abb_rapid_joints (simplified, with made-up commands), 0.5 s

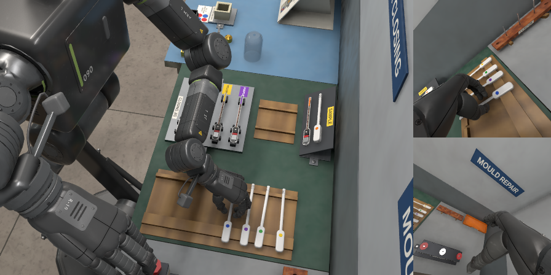R joints 40 111 -9 125 105 -73 31, 311 -384 494, 0 0 -100, 100 0 0, 96, tips 15 -12 123, 21 106 124, 4 106 125, -13 107 122, -28 104 102. L joints 37 12 -84 95 -1 -89 92, 378 -25 21, 4 1 -100, -99 -16 -4, 14, tips 15 -32 125, 23 -61 125, 6 -62 125, -10 -40 66, -21 -39 59. Torso joints 380. Base. Camera 532 -590 1102, -22 56 -80, 93 36 0
T_ROB_R: MoveAbsJ [40.3,111.3,-9.3,125.4,104.7,-73.3,30.9], v10, fine, tool0;
T_ROB_R: g_MoveTo 96.0;
T_ROB_R: Set_thumb [14.9,-12.0,123.1];
T_ROB_R: Set_index [21.1,105.6,124.2];
T_ROB_R: Set_middle [3.9,106.3,125.3];
T_ROB_R: Set_ring [-12.5,106.7,121.6];
T_ROB_R: Set_little [-28.2,104.4,102.2];
T_ROB_L: MoveAbsJ [37.0,11.5,-84.2,94.5,-1.3,-88.7,91.9], v10, fine, tool0;
T_ROB_L: g_MoveTo 14.2;
T_ROB_L: Set_thumb [15.2,-32.2,124.7];
T_ROB_L: Set_index [23.5,-61.2,125.0];
T_ROB_L: Set_middle [6.3,-61.7,125.4];
T_ROB_L: Set_ring [-9.6,-40.3,65.7];
T_ROB_L: Set_little [-21.4,-39.1,59.4];
Set_torso [380.3];
Set_base [0.0,0.0,0.0];

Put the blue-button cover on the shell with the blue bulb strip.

T_ROB_L: MoveAbsJ [36.5,11.3,-84.4,93.1,-1.8,-87.4,92.2], v20, fine, tool0;
T_ROB_L: g_MoveTo 7.9;
T_ROB_L: Set_thumb [15.4,-37.5,124.5];
T_ROB_L: Set_index [23.5,-58.7,126.0];
T_ROB_L: Set_middle [6.3,-57.7,125.4];
T_ROB_L: Set_ring [-9.7,-40.5,65.6];
T_ROB_L: Set_little [-21.1,-39.3,59.2];
Set_base [-0.1,0.0,0.0];
